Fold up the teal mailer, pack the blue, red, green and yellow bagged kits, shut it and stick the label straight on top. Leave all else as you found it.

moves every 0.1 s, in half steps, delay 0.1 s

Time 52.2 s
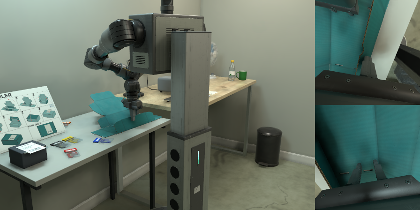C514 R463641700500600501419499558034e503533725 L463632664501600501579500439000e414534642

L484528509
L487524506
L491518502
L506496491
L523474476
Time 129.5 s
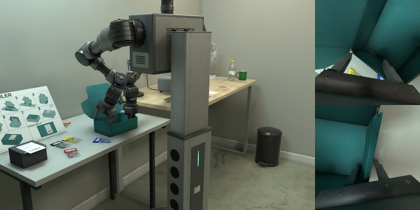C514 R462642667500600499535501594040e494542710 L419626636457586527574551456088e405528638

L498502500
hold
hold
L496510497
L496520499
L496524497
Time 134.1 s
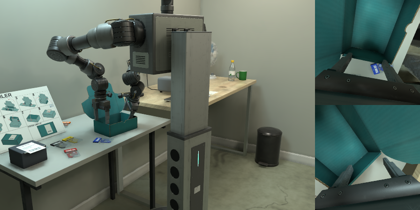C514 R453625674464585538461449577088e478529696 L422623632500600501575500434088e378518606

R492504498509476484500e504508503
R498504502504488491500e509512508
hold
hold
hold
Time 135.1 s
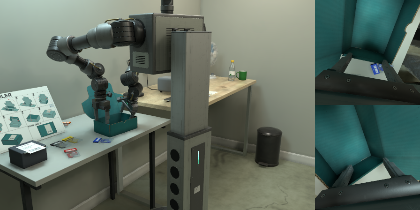C514 R451628672466586537443450565088e479531696 L422623632500600501575500434088e378518606

R502524502500500498500e511524504
hold
R503520505
hold
hold
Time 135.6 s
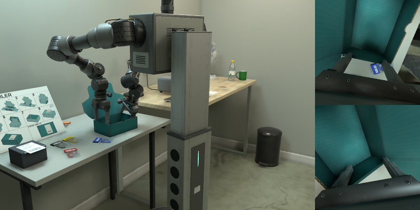C514 R451629672464585539443447563090e479534695 L422623632500600501575500434088e378518606

hold
R498502500486510497500
R497488495476520497500
R502476490459524482500
R507466485448518463500
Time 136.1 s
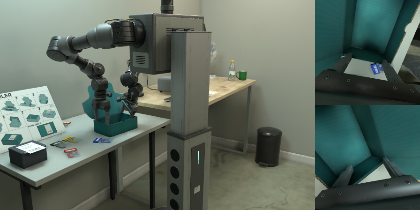C514 R451628672467588535449453572088e480534697 L422623632500600501575500434088e378518606

R513464488447500451500
R518470493451480447500
R520486500469464463500
R518504504487458483500e507486516 L497518495500500500500
R514520503497470495500
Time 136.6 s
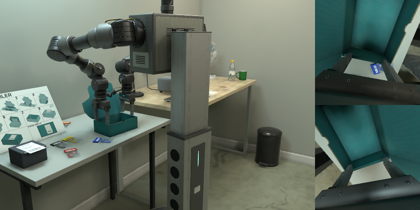C514 R455621670499600502435498576088e487525713 L422623632500600500575500434088e378518606

R504524503
R500520502
R500518502
hold
hold
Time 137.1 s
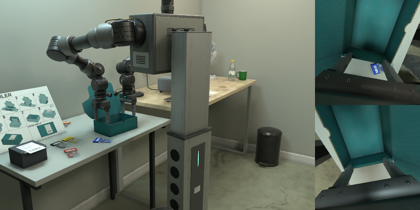C514 R456623670500600500425500566088e487525713 L422623632501600501575500434088e378518606

R500496502500500500494 L498496498500500502494
R501474504 L497476495
R503452507 L495454495500500500500
R512446511 L495444485500506500500
R540460533 L501462453500534500500
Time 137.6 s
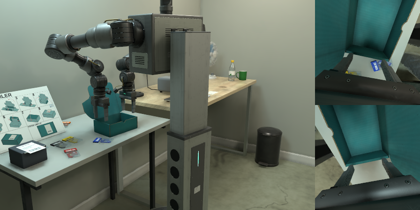C514 R457617671500600500425500566082e488521715 L421617631500600501575500434082e377515605

R568482558 L505486422500566500500e481508441
R581494575e571484571 L508504408500592500500e482528429
R583498576 L507508412500602502500e483534429
R573498565 L509518426500596502500e489544433
R566498558 L506528440500582500500e498546436
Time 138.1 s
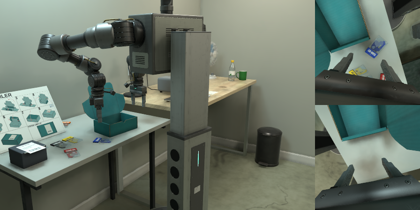C514 R472613685500600500425500566082e501516730 L422614614500600501527501404082e372516592

R547498540 L505536466500552500500e500540457
R531500527 L501536486500528500500e506532479
R514500513 L500524500
L498510502
hold
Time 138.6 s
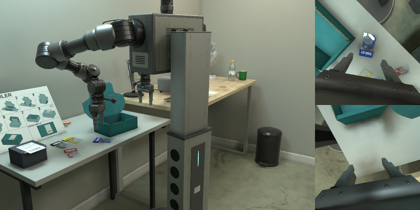C514 R483612694500600500425500566082e513514738 L423622606500600500485500401082e372525583

hold
hold
L500500500
hold
hold
L502532500
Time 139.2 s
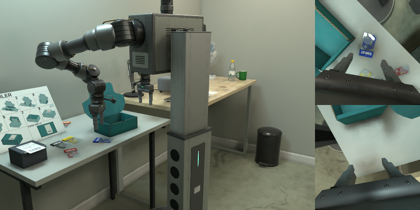C514 R483612694500600500425500566082e513514738 L423622606500600500485500401082e372525582

L502566500
L502584500
L500580502
L500562500
L500540500
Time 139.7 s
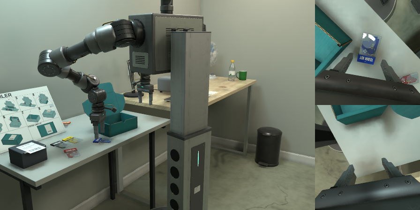C514 R483612694500600500425500566082e513514738 L424634606500600500485500401082e376535580

L502518500
hold
L500500500
hold
hold
L500500500500500500471
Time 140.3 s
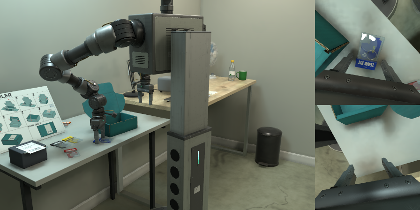C514 R483612694500600500425500566082e513514738 L424642606500600500485500401082e377538578

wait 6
L500500500500500500493
L500500500500500500504
hold
hold
hold
hold
L500482500
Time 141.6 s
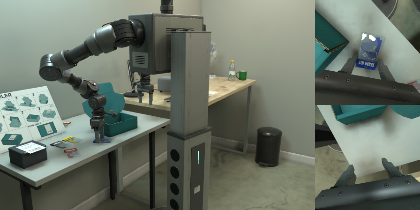C514 R483612694500600500425500566082e513514738 L423642606500600500485500401059e377538578

L500460500e489472512
L500436500500494500500
L502416500500490500500
L503394505500478500500
L507382518498470500500
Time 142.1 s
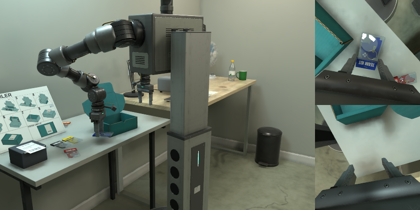C514 R483612694500600500425500566082e513514738 L424630606500600501489501401059e374531580

L518400553498464500500e502420600
L531434590498462502500
R502502502 L542472616498462502500
L546496629498462500500
L546512629500464500500
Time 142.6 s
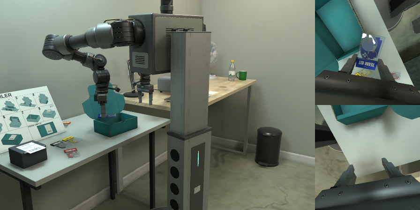C514 R483612694500600500425500566082e513514738 L429610622500600501519501402059e376516604

L545522623502464500500
L539554602502462500500
L528590575500464498500e549568540
L513618539502472498500e539586510
L503624515502482500500e530588492
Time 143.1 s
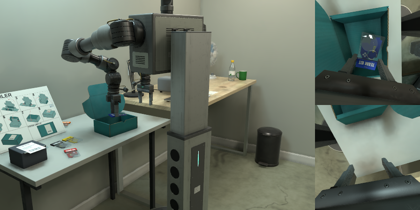C514 R483612694500600500425500566082e513514738 L439618648500600500546500411059e391524625

L498596498e520570484
L497556495e511538488
L498522498
hold
hold
